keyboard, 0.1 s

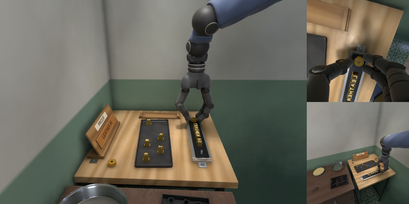R 151 357 764, 0 100 0, 99 0 10, 23, tips 0 -23 176, 15 22 178, -15 22 178. Base. Camera 406, -1 36 93, 100 1 0

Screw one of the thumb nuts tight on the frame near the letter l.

> d1 q10 x1
